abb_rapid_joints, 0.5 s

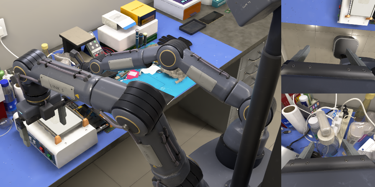R joints -17 79 -4 40 -3 14 -15, 805 63 819, 72 37 -59, 45 -89 0, 85. L joints 6 5 -7 83 -19 87 -13, 398 389 1052, 0 0 -100, 0 -100 0, 110. Torso joints 424. Camera -345 761 1847, 54 -55 -64, -71 -71 1
T_ROB_R: MoveAbsJ [-17.2,78.7,-4.5,40.1,-3.3,14.1,-14.9], vmax, fine, tool0;
T_ROB_R: g_MoveTo 85.0;
T_ROB_L: MoveAbsJ [6.1,5.3,-6.6,82.8,-18.9,87.5,-12.5], vmax, fine, tool0;
T_ROB_L: g_MoveTo 110.0;
Set_torso [424.1];

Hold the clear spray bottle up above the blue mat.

T_ROB_R: MoveAbsJ [-17.1,78.7,-4.3,40.1,-3.3,14.2,-15.1], vmax, fine, tool0;
T_ROB_R: g_MoveTo 32.3;
